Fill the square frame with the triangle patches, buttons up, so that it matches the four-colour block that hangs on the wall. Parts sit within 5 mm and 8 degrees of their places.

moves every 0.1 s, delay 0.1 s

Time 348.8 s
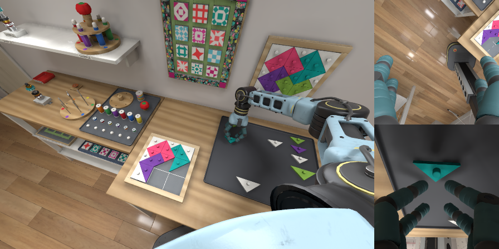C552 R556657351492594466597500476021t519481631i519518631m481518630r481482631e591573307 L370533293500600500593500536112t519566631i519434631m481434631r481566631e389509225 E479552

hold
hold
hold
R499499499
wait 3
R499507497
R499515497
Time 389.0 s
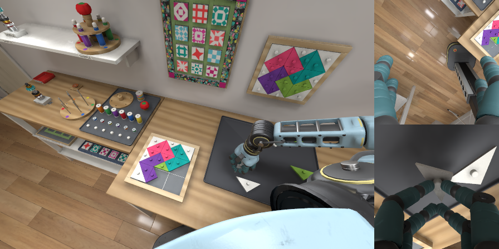C552 R544651309493599493566499425007t519490631i519513631m481506630r481494630e611561288 L370533293500600500593500536112t519566631i519434631m481434631r481566631e389509226 E479552

R425499482500460501500
R426499482501459501500
R426499483501459501500
R427499483501459501500
R427499483500459500500
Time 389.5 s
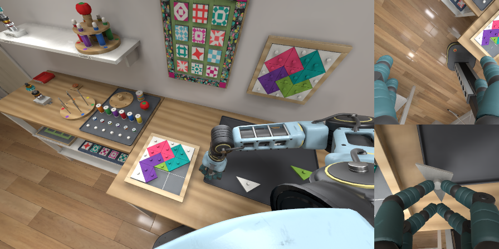C552 R517651303497599490595500468007t519490631i519513631m481506630r481494630e590582303 L370533293500600500593500535112t519566631i519434631m481434631r481566631e389509226 E479552

R427499484500459500500
R426499485500459501500
R426499486500459501500
R429498487501459501500
R435498488501459501500
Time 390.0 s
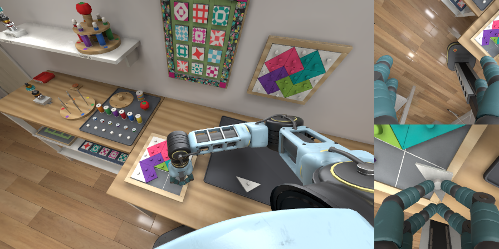C552 R488651298503599489597500524007t519490631i519513631m481506630r481494630e559590311 L370533293500600500593500535112t519566631i519434631m481434631r481566631e389509226 E479552

R446501490501462501500
R459506493500467501500
R474512496500476501500
R487517498500486502500t500508497i500485493
R496517499500493501500
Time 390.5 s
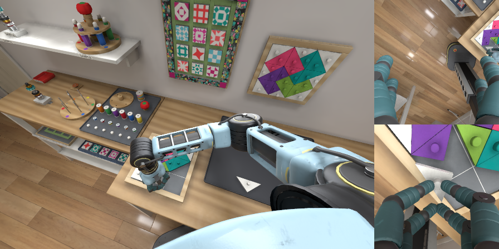C552 R469653295508599492576499565007t519490631i519513631m481506630r481494630e540589311 L370533293500600500593500536112t519566631i519434631m481434631r481566631e389509226 E479552

R500512499
hold
hold
hold
hold
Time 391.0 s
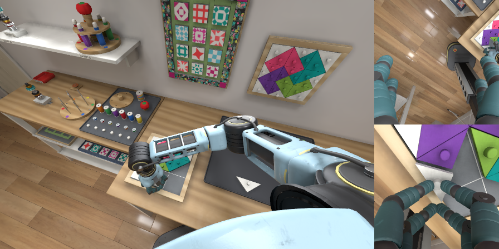C552 R468657295507599492573500568007t519490631i519513631m481506630r481494630e539590310 L370533293500600500593500536112t519566631i519434631m481434631r481566631e389509226 E479552

hold
hold
R502499500
hold
R502500500
R502500500
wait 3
R501500499
R500501499
R500504499499499501500
R500506499
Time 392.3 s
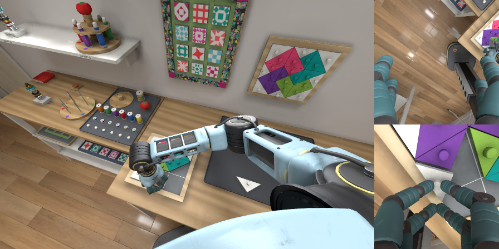C552 R468658295507599492573500568007t519490631i519513631m481506630r481494630e539590310 L370533293500600500593500536112t519566631i519434631m481434631r481566631e389509226 E479552

R501506500
R500505501500500500500t500506498i500489496m500492497r500508497
Rt500502499i500496499m500497499r500503499
R500502500t500499500i500501500m500501500r500499500
R501499499t500497500i500503500m500503500r500497500
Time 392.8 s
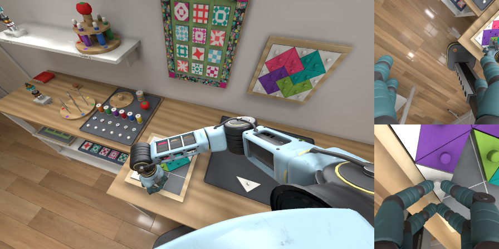C552 R468660295507599492573501569008t519489631i519513631m481506630r481494630e539591309 L370533293500600500593500536112t519566631i519434631m481434631r481566631e389509226 E479552

R501498499t500495500i500505500m500505500r500495500
R501497499t500492499i500508499m500510500r500490500
Rt500495500i500505500
Ri500501500m500507501r500493501
hold
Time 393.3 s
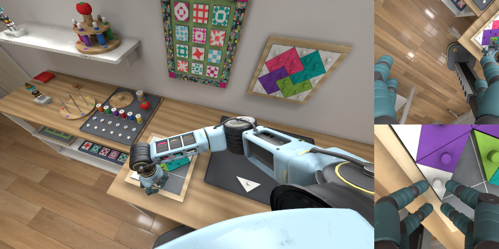C552 R468659295507599492573501569023t519481631i519520631m481516631r481484631e539591310 L370533293500600500593500536112t519566631i519434631m481434631r481566631e389509226 E479552

Rm500502500
hold
R502496500m500501500r500499500
R502490500
R506484500500504500500
R514481500500511500500
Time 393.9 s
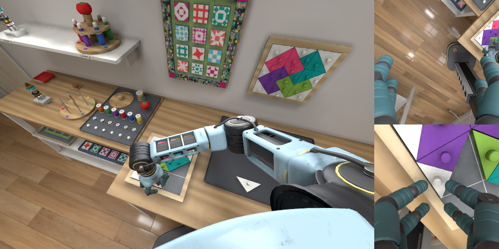C552 R468657295507599492573501568022t519481631i519519631m481518631r481482631e540590310 L370533293500600500593500536112t519566631i519434631m481434631r481566631e389509226 E479552

R527484499500519500500
R543490500500527500500
R558495501500533500500
R569498502500536500500
R576499503500537499500
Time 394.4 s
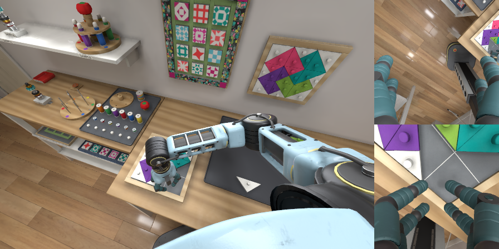C552 R485653296503599490593501538022t519481631i519519631m481519631r481481631e559589312 L370533293500600500593500536112t519566631i519434631m481434631r481566631e389509226 E479552

R579500503499537499500
R581500504499537499500
R581500505499537499500
R581500506500537499500
R580500506500537499500
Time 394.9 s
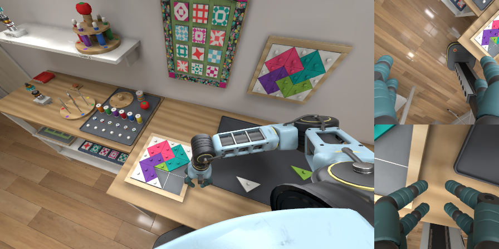C552 R519653298497599490598501482022t519481631i519519631m481519631r481481631e592581303 L370533293500600500593500536112t519566631i519434631m481434631r481566631e389509226 E479552

R580500506500537499500
R580500507500537499500
R581500508500537499500
R581499509500537499500
R581499509500537499500
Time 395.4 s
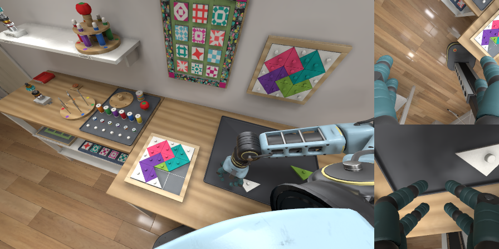C552 R550653301492599492576501435022t519481631i519519631m481519631r481481631e613558286 L370533293500600500593500536112t519566631i519434631m481434631r481566631e389509226 E479552

R582499509500537499500
R582499509500537499500
R583499510500537500500e505461468
R583499511500537500500
R584499511500538500500
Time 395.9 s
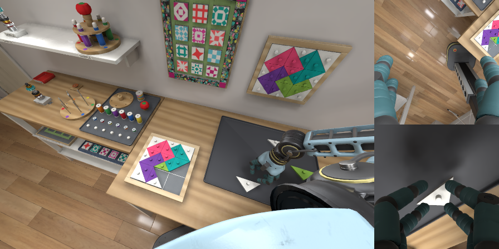C552 R580653305489599496539500408022t519481631i519519631m481519631r481481631e618538272 L370533294500600500593500536112t519566631i519434631m481434631r481566631e389509226 E479552

R584499511500538499500
R585499511500538499500
R582500511500537499500
R577500510501537499500
R565504509501534499500
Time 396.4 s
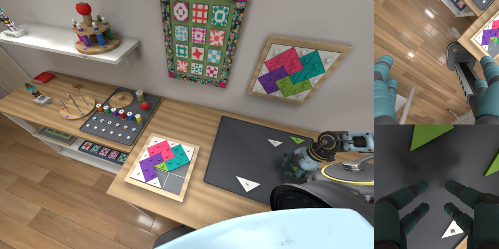C552 R616653310489599502483500402022t519481631i519519631m481519631r481481631e618535266 L370532294500600500593500536112t519566631i519434631m481434631r481566631e388509226 E479552

R550508507500530499500
R533511504500522499500
R518511502500514499500
R507509500
hold
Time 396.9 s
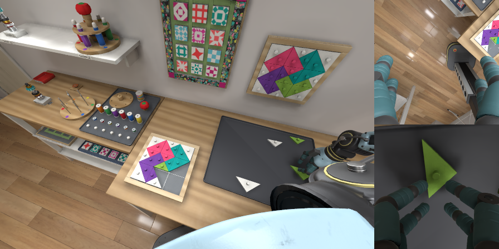C552 R627657312490599504459500409022t519481631i519519631m481519631r481481631e618539268 L370532294500600500593500536112t519566631i519434631m481434631r481566631e388509226 E479552

hold
hold
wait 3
R498500499
hold
hold
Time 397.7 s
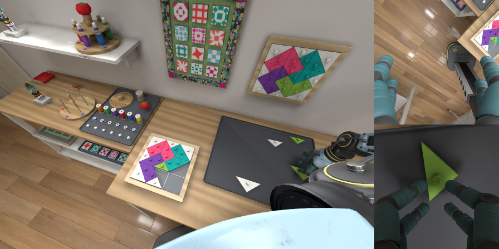C552 R627658312491599504459500409022t519481631i519519631m481519631r481481631e618539269 L370532294500600500593500536112t519566631i519434631m481434631r481566631e388509226 E479552

hold
hold
R499506499
R499513499
R499515499
R500513500t500506500i500495500m500495500r500506500
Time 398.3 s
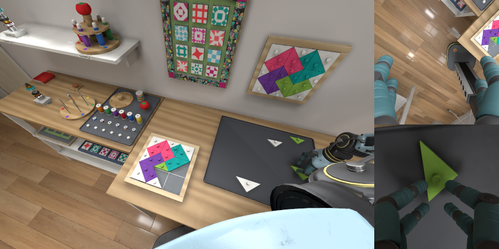C552 R626660312490599504459500409022t519481631i519519631m481519631r481481631e618542270 L370532294500600500593500536112t519566631i519434631m481434631r481566631e389509226 E479552

R500508499
R500505499t500506500i500495500m500495500
Rt500506500i500495500m500495500r500506500
Rt500506500i500495500m500495500r500506500
Rt500501500i500500499m500495500r500506500
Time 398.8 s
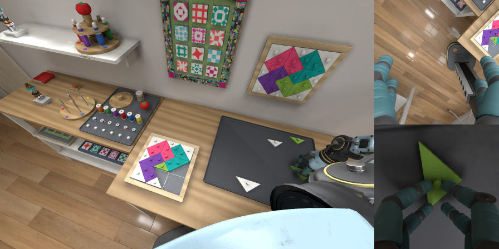C552 R626663312491599504459500409009t519488632i519514631m481512631r481488631e618543271 L370532294500600500593500536112t519566631i519434631m481434631r481566631e388509226 E479552

Rt500500499i500500499m500495500r500506500
Rm500495500
Rt500504499i500497499m500498499r500502499
Rt500507498i500492498m500494497r500506497
Rt500510497i500487496m500490495r500511494
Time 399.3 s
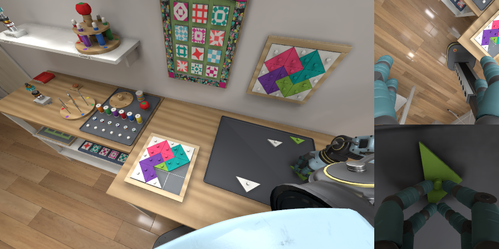C552 R626663312491599504459500409008t519490631i519514631m481507631r481494631e618543271 L370532294500600500593500536112t519566631i519434631m481434631r481566631e388509226 E479552

Rt500510496i500485494m500488494r500512493
Rt500509496
R500496499
R500489499i500486494e501494493
R495481498500496500500r500511495e501488487
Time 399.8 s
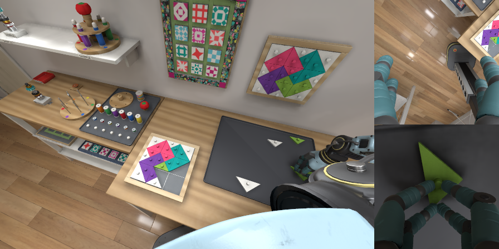C552 R626662312491599504459500409007t519491631i519514631m481506630r481495630e618543271 L370532294500600500593500536112t519566631i519434631m481434631r481566631e388509226 E479552

R485473497500490500500
R469471495500482500500
R451472493500474500500
R435478493500469500500
R423487493500466501500e497489503
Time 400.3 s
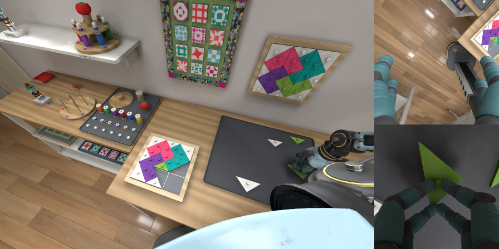C552 R613652310490600502482500402007t519491631i519514631m481506630r481495630e617534266 L370532294500600500593500536112t519566631i519434631m481434631r481566631e389509227 E479552

R416494492500465501500e498500511
R413498491500465501500e500510515
R413499491500465501500e500519520
R413499491500465501500e499528525
R413499492500465501500e498537529
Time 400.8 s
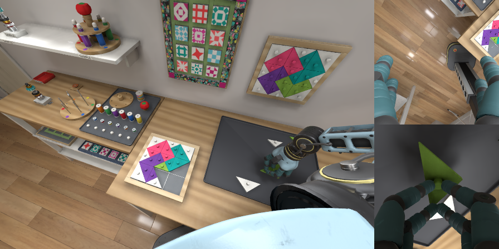C552 R576651307491599496535499407007t519491631i519514631m481506630r481495630e617538272 L370533294500600500593500535112t519566631i519434631m481434631r481566631e389509226 E479552

R414499492501465501500
R414499493501465501500
R415499493501465501500
R415499493501465501500
R416499493501466501500
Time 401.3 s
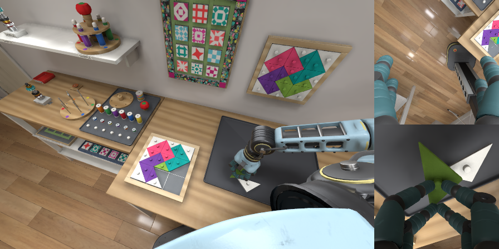C552 R541651304493599492575500434007t519491631i519514631m481506630r481495630e612560287 L370533293500600500593500536112t519566631i519434631m481434631r481566631e389509226 E479552

R416499493501466501500e447566544
R416498494500466501500e437560543
R416498494500465500500e428551542
R416498494501465500500
R416499494501465501500
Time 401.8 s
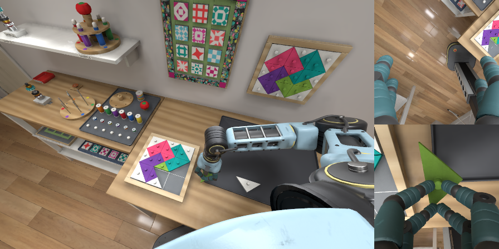C552 R508651302498599490597500477007t519491631i519514631m481506630r481495630e588583304 L370533293500600500593500535112t519566631i519434631m481434631r481566631e389509226 E479552

R416499495501465501500
R420499495500465501500
R426498496501465501500
R438501496501467501500
R453505498501471501500
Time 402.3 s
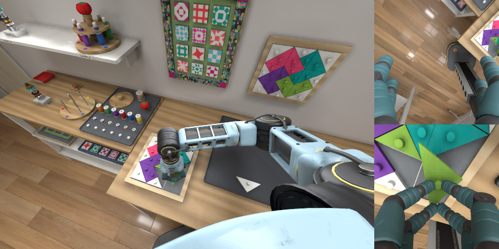C552 R481651301503599490598499520007t519491631i519514631m481506630r481495630e556590312 L370533293500600500593500535112t519566631i519434631m481434631r481566631e389509226 E479552

R470512499500479501500
R485517499500488501500
R495517499
R500512499
hold
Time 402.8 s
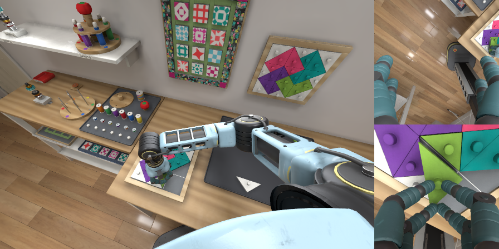C552 R473656301504599490592500538007t519491631i519514631m481506630r481495630e546591311 L370533293500600500593500535112t519566631i519434631m481434631r481566631e389509226 E479552

hold
hold
R501500500
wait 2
R502501500
R502502500500501500500t500508497i500485494
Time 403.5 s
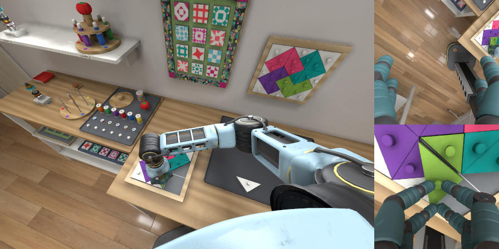C552 R473657301504599491593500538007t519491631i519514631m481506630r481495630e546591311 L370533293500600500593500536112t519566631i519434631m481434631r481566631e389509226 E479552

R502505500
R501506500
R500506500
R498505501t500506497i500489495m500492496r500508496
Rt500502499i500496499m500497499r500503499
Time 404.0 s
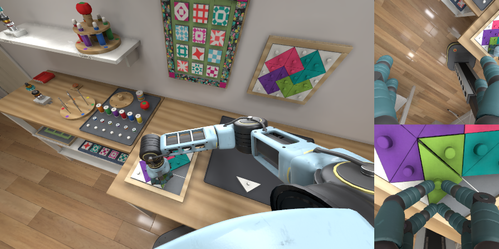C552 R473659302504599490593500537007t519490631i519514631m481506630r481495630e546591310 L370533293500600500593500536112t519566631i519434631m481434631r481566631e389509226 E479552

R499502501t500499500i500501500m500501500r500499500
R501500500500500500500t500497500i500504500m500503500r500497500
R501498500t500495500i500505500m500505500r500495500
Rt500492500i500509500m500510500r500489500
Rt500494500i500505500
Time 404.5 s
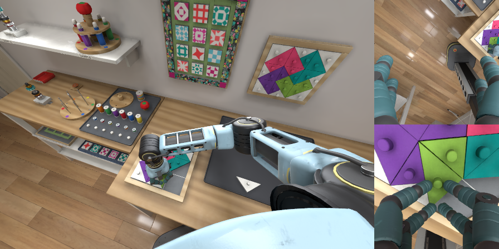C552 R472659302504599490593500537022t519483631i519521631m481514631r481487631e545591310 L370533293500600500593500536112t519566631i519434631m481434631r481566631e389509226 E479552

R501498499i500500499
Ri500497499r500496500
Ri500497500
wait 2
R502500500
R503500500
hold
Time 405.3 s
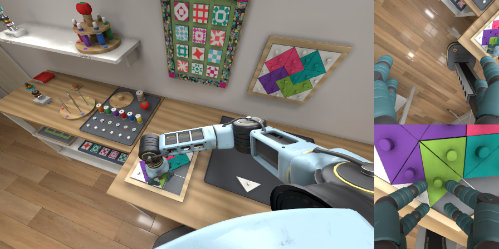C552 R472659302504599490593500537022t519481631i519519631m481518631r481482631e546591310 L370533293500600500593500536112t519566631i519434631m481434631r481566631e389509226 E479552

hold
hold
hold
R502493499
R503487500
R509482502
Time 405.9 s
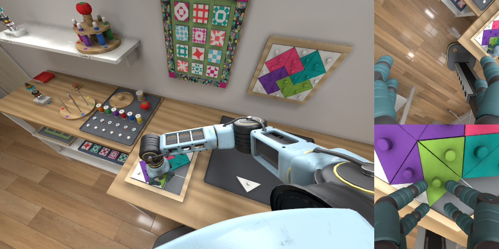C552 R473658302504599490593500537022t519481631i519519631m481518631r481482631e546591311 L370533293500600500593500536112t519566631i519434631m481434631r481566631e389509226 E479552

R518481505
R533486509
R547492513
R559497517499499499500
R567499519
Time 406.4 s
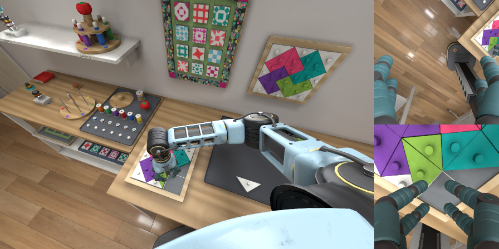C552 R483653305504599491593500537022t519481631i519519631m481518631r481482631e560587313 L370533293500600500593500536112t519566631i519434631m481434631r481566631e389509226 E479552

R571499521500498499500
R573500521
R574500521500499500500
R574500521
R574499521500499500500
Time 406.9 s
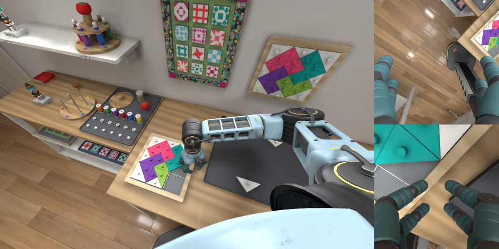C552 R511653314504599490592500539022t519481631i519519631m481518631r481482631e585579308 L370533293500600500593500536112t519566631i519434631m481434631r481566631e389509226 E479552

R574499521
R573499521500499499500
R573500521500499499500
R573500521
R573500522500499499500
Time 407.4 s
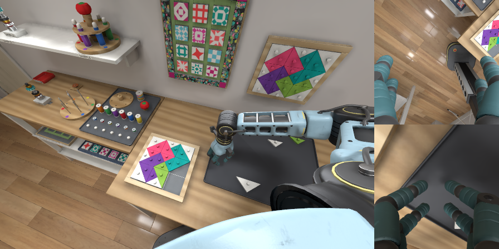C552 R540653323504599490592500540022t519481631i519519631m481518631r481482631e604567297 L370532293500600500593500536112t519566631i519434631m481434631r481566631e389509226 E479552

R573499522500499500500
R573499521
R574499521500499500500
R574499521
R573499521501498499500
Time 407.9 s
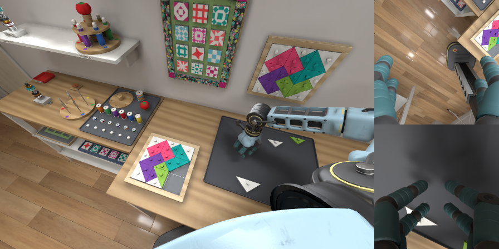C552 R569653331504599490591501541022t519481631i519519631m481518631r481482631e612558288 L370532293500600500593500536112t519566631i519434631m481434631r481566631e389509226 E479552

R573499521
R573499521
R572499521
R568500520
R561502517500499499500
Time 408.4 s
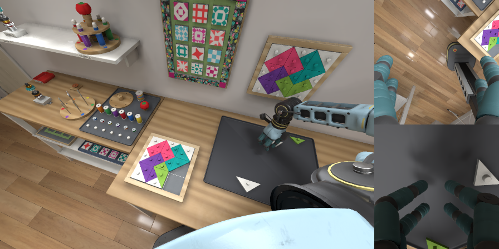C552 R599653340504599490591501542022t519481631i519519631m481518631r481482631e614555285 L370532293500600500593500536112t519566631i519434631m481434631r481566631e389509226 E479552

R549506513
R535510509
R521512505501499500500
R509511502
hold
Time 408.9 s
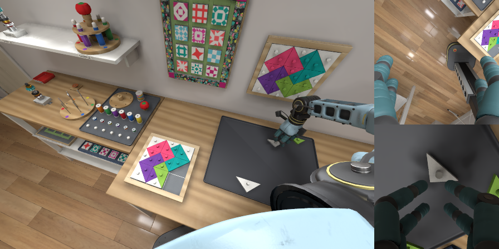C552 R615656345504599490590501543022t519481631i519519631m481518631r481482631e612558287 L370532293500600500593500536112t519566631i519434631m481434631r481566631e388509226 E479552

R500503499
R500501499500500499500
hold
hold
hold
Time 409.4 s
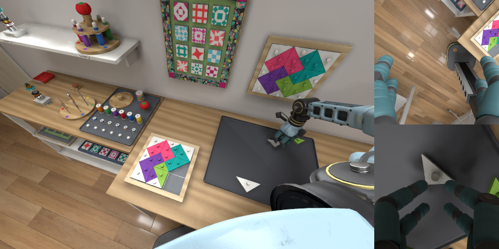C552 R616658345505599490590500543022t519481631i519519631m481518631r481482631e612559288 L370532293500600500593500536112t519566631i519434631m481434631r481566631e388509226 E479552

hold
R499499498
R498498498
hold
hold
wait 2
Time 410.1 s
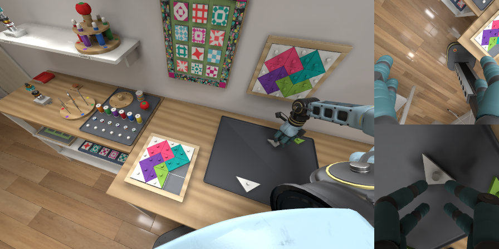C552 R615658345505599490590500543022t519481631i519519631m481518631r481482631e612558288 L370532293500600500593500536112t519566631i519434631m481434631r481566631e389509226 E479552

R499507499
R498514499
R498516499
R499513499t500506500i500495500m500496500r500504500
R499509499
Rt500506500i500495500m500496500r500504500
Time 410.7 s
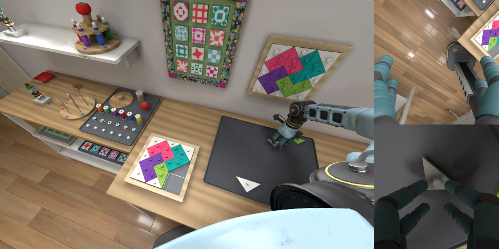C552 R615663345505599490590500543014t519485631i519516631m481516631r481484631e610561289 L370532293500600500593500536112t519566631i519434631m481434631r481566631e389509226 E479552

Rt500506500i500495500m500496500r500504500
Rt500506500i500495500m500496500r500504500
Rt500501499i500500499m500496500r500504500
Rt500500499i500500499m500496500r500504500
Rm500496500r500504500
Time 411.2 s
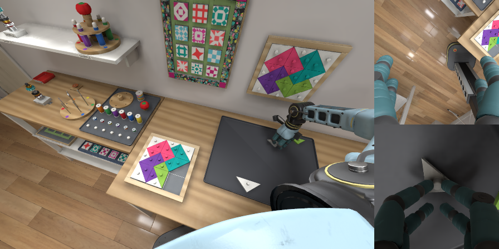C552 R615663345505599490590500543010t519488632i519514632m481511631r481489631e610562290 L370532293500600500593500536112t519566631i519434631m481434631r481566631e389509226 E479552

Rm500496501r500504501
Rm500496500r500504500
Rm500499500r500501500
Rt500504498i500494498m500496497r500505497
Rt500508497i500489496m500491495r500509495
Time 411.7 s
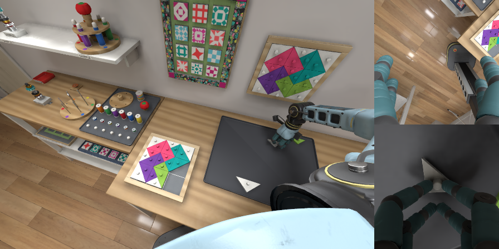C552 R615663345505599490590500543010t519488631i519514631m481507631r481493631e610562289 L370532293500600500593500536112t519566631i519434631m481434631r481566631e389509226 E479552

R500496499t500509497i500486495m500488494r500512494
R500489499t500508497i500487495m500489495
R496481498500502500500
R489473495500506500500
R477470491500512500500
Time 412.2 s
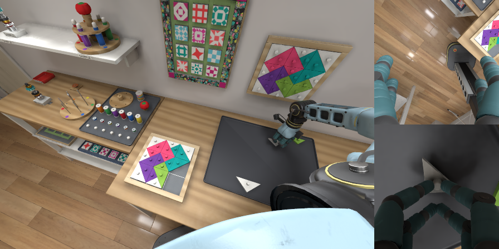C552 R613657344504599490592500540007t519490631i519513631m481506630r481494630e612559288 L370532293500600500593500536112t519566631i519434631m481434631r481566631e388509226 E479552

R463471487500518500500
R451478484500521500500
R441487481500523501500
R435494480500524501500
R433498479500524501500
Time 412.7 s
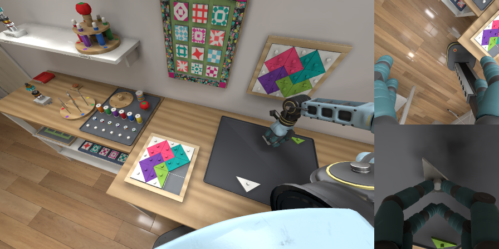C552 R592651338502599490599500512007t519490631i519513631m481506630r481494630e614554284 L370532293500600500593500536112t519566631i519434631m481434631r481566631e389509226 E479552

R432499479500524501500
R432499479500524501500
R432499479499524501500
R431499479499524501500
R432499480500524501500e488516518
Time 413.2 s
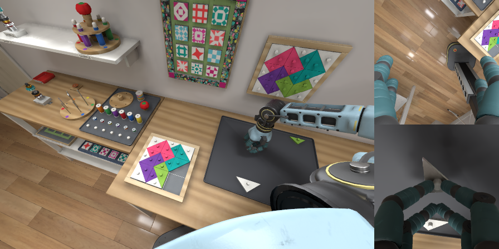C552 R568651331498599490598500483007t519490631i519513631m481506630r481494630e612557287 L370532293500600500593500536112t519566631i519434631m481434631r481566631e389509226 E479552

R432499480500524500500
R432499480500524500500
R432499480500524501500
R433499480500524501500
R433499481500524501500
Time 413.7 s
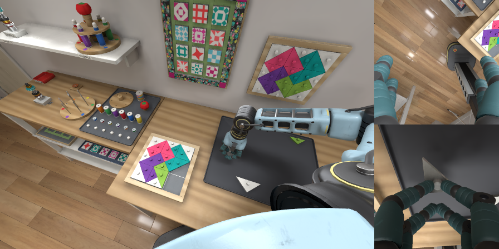C552 R540651324495599491588500452007t519490631i519513631m481506630r481494630e605566296 L370533293500600500593500536112t519566631i519434631m481434631r481566631e389509226 E479552

R433499481500524501500
R433499481500524501500e462527526
R433499481500524501500
R434499482500524500500
R436499483500524500500
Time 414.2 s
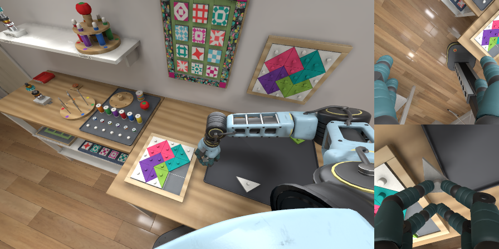C552 R513651317492599493567500426007t519490631i519513631m481506630r481494630e590577306 L370532293500600500593500536112t519566631i519434631m481434631r481566631e389509226 E479552

R441500484500524500500
R450502486500523501500
R462506489500520501500
R475512493500515501500
R487517496
